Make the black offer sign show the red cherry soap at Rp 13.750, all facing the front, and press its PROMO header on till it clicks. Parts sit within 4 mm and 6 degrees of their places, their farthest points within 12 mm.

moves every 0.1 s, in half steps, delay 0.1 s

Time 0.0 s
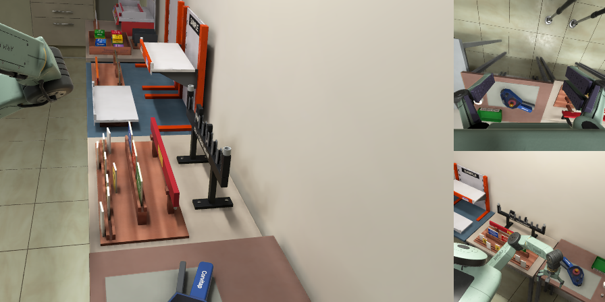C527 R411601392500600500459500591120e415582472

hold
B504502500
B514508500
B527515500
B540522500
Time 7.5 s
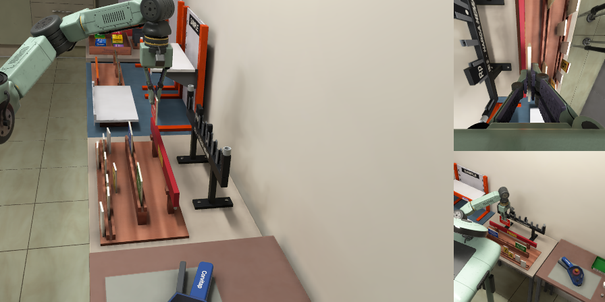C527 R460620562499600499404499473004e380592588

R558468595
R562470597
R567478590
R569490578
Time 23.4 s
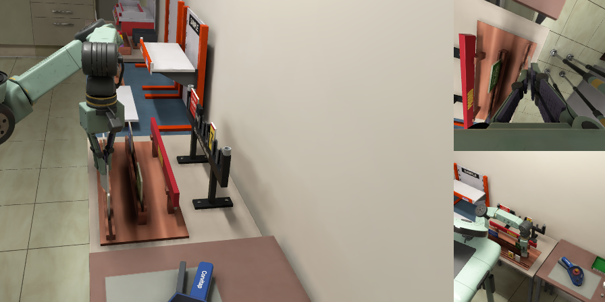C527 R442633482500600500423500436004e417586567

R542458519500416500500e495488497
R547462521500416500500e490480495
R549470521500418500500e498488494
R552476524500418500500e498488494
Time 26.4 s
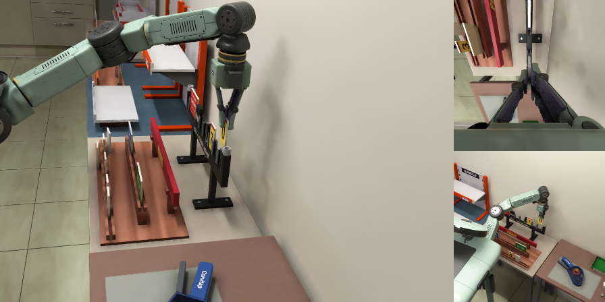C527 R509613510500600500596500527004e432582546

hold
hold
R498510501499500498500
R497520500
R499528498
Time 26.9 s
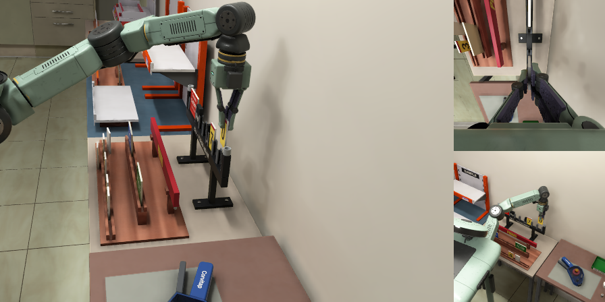C527 R509614510501600500596499527004e431583548

R500532500
R500540500
R501544502
R500546500
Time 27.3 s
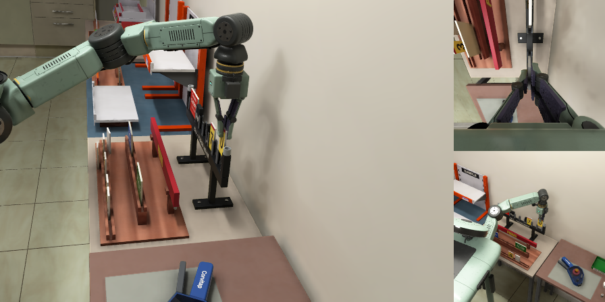C527 R509620510501600500596499527004e431585550

R500540500498500501500
R500528500
R499520498
hold
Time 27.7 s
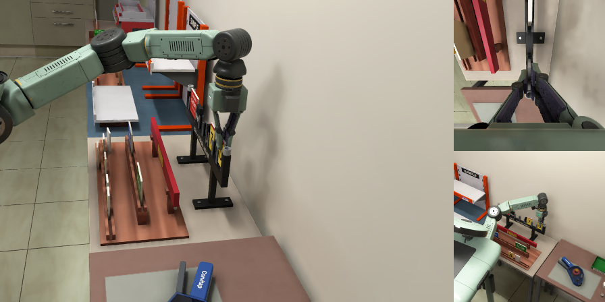C527 R509628510501600499596500527004e431589553

hold
hold
R500502500500500500518
hold
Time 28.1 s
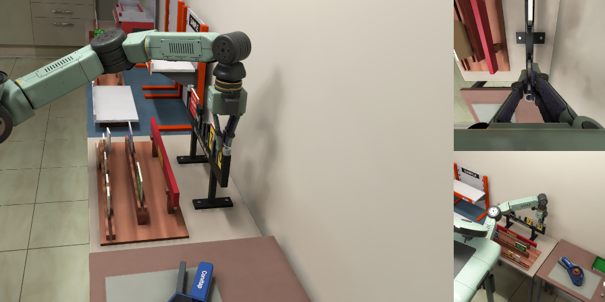C527 R509630510501600499596500527004e431589553

R500500500
hold
hold
hold
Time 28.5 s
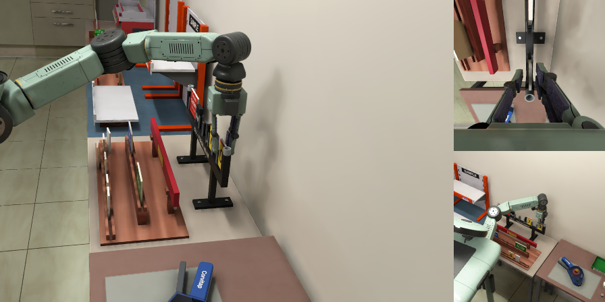C527 R509630510501600499596499527024e431589553

R500486500
R500464500
R492442506
R482432516
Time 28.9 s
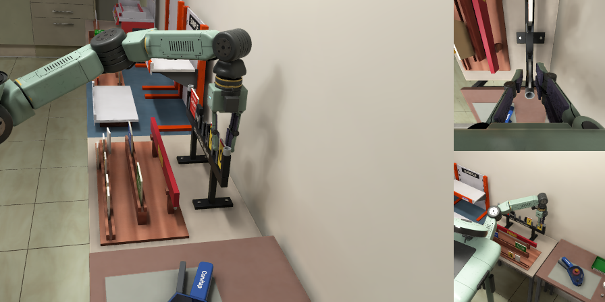C527 R509627510501600499596500527024e431588552

R459444535
R435470556500498500500
R418498573500496500500
R410516577498496501500e415506585
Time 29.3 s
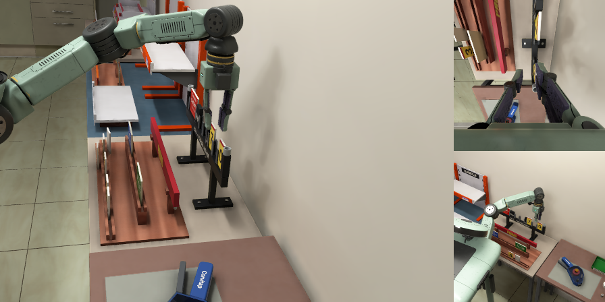C527 R501616516501600499596499528024e424582557

R410524574500496503500e416514580
R412526575500496503500e410516574
R410526577501496502500e407516566
R410528577500494503500
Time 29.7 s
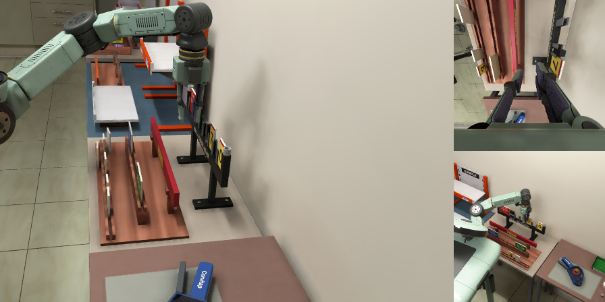C527 R483620532501600499595499530024e406584574

R409528578
R409528578500496503500
R409526575501496502500
R410526574501496502500e398534534
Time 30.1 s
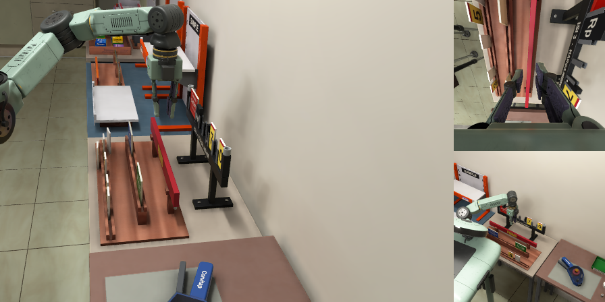C527 R465625548501600499594499533024e385588585

R412528575500496503500
R413528577498496501500
R410528577498494501500e382508501
R410528574e384502491
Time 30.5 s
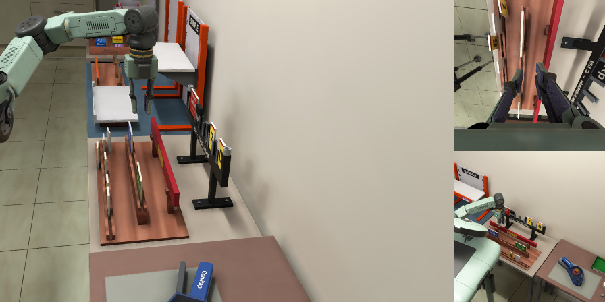C527 R446631563501600499593499536024e364595591

R413534571501496502500e397518490
R416544571501496502500e400520485
R422560566501496502500e405514478
R436574555501496502500
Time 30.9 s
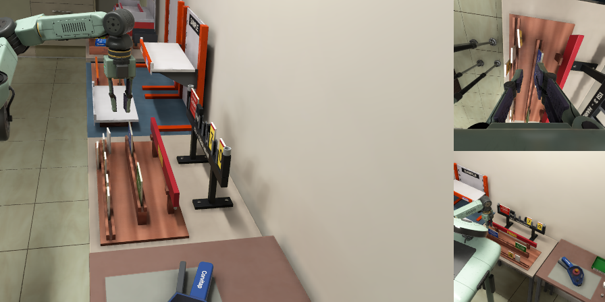C527 R429638578501600499592500539024e341598589

R456578538
R479568518
R494544505
R500522500
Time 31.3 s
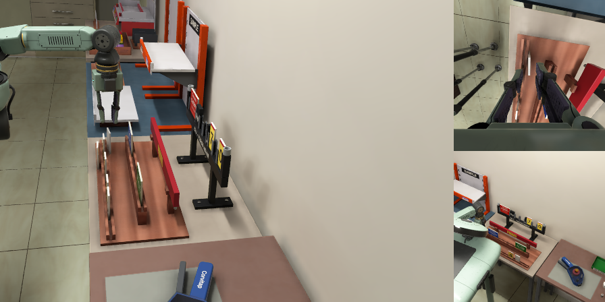C527 R419653586500600500591500541024e329604587

hold
hold
hold
R500512497
R500526497
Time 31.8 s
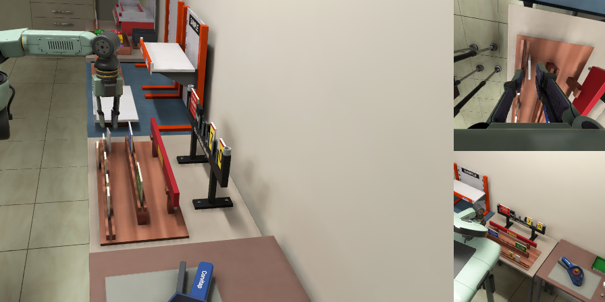C527 R419655586500600500591500541024e329605587

R499538498
R500542500
R500534500
R500522500500500500476
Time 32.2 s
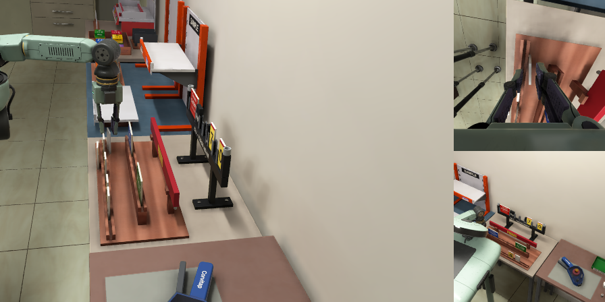C527 R419662586500600500591500541024e329608587

R500512500
hold
hold
hold
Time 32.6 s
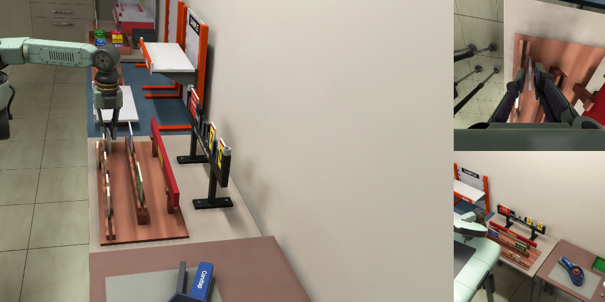C527 R419665586500600500591500541013e328609588

hold
hold
hold
R500482500
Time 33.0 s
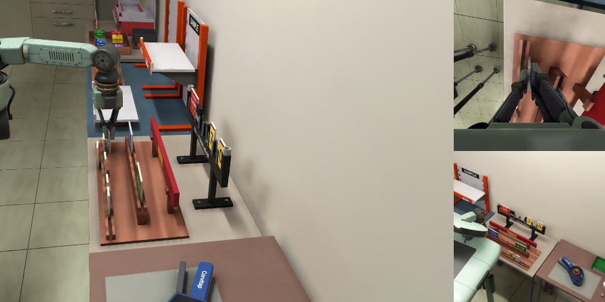C527 R419665586500600500591500541004e328609588

R500458500
R500428500
R500408500500502500500
R503394500500510500500e513458494
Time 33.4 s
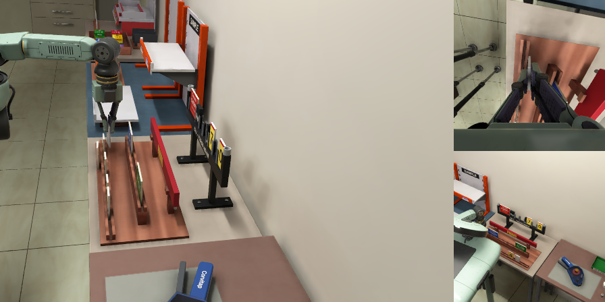C527 R419657586500600500591500541004e329606587

R506394498500524500500
R512408495498548501500e527462498
R519430492498568501500e529458497
R528444489500580500500e537472503
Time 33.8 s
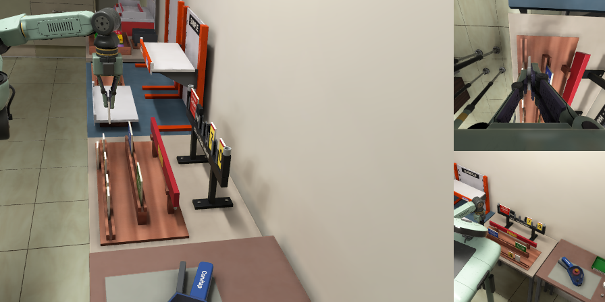C527 R420635585500600500598500518004e333595586

R534454487500582500500e547492512
R541460486500582500500e553494513
R547464484500582500500e552478506
R550470481502582499500e555482506
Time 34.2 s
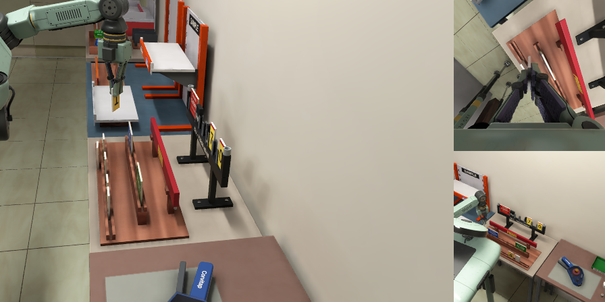C527 R426626583500600499595500468004e341593587

R551476480502582499500e560500512
R553482481500580500500e562502511
R554484480500580500500e557486502
R554486480502580499500e555490500
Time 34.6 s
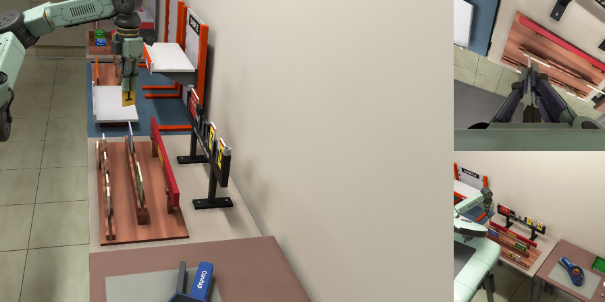C527 R437621579500600500561500421004e353591589

R556486479502584499500
R556488479500582500500e562502502
R556488479500582500500e554486493
R554486480500582500500e556490492
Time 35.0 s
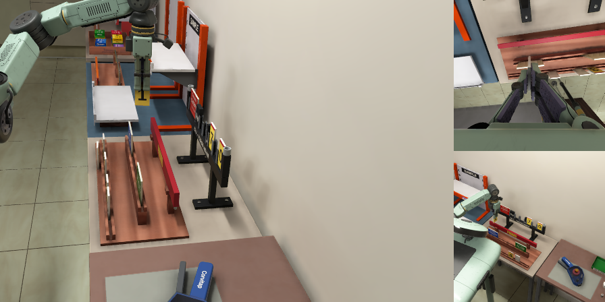C527 R448618575500600500508500400004e366590589

R554486480500582497500
R556486479499582498500e562502492
R556488479500582500500e552486484
R556486479502584499500e555488482
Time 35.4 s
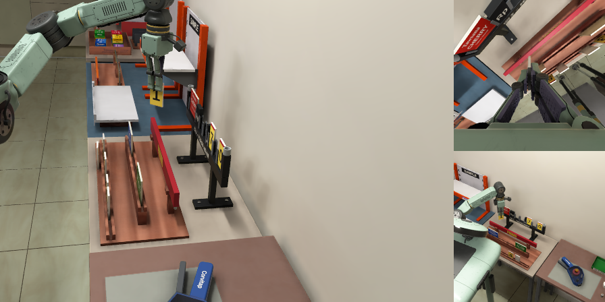C527 R461615570500600499445499416004e381588586

R556488479502580499500
R563488478500578500500
R574486476500570500500
R590490476500546497500
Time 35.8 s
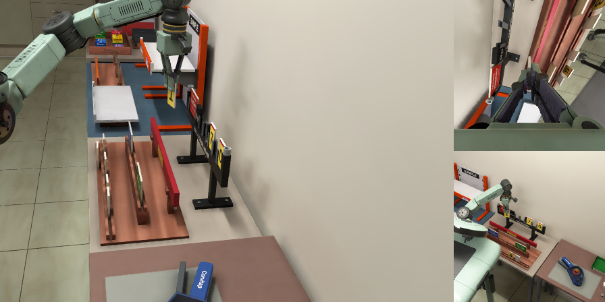C527 R472612566499600500412499453004e391588583

R599498481500520497500
R584510494502504499500
R561516503
R529512507
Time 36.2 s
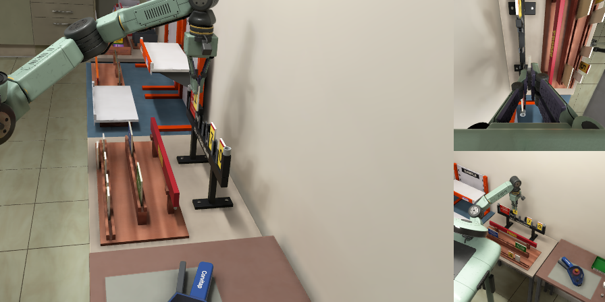C527 R490612563499600499404499473004e409588574

hold
hold
hold
R500510500
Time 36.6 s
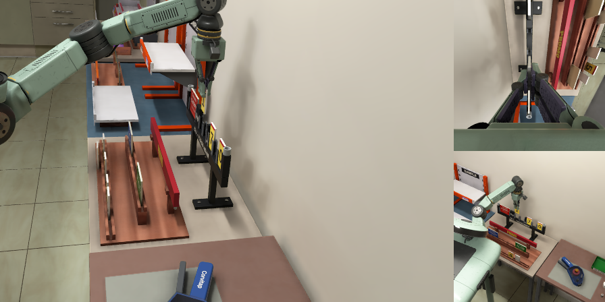C527 R494613563500600500404500472004e412589573

R500520497
R500530497502500499500
R500534500
R498540501500500500500
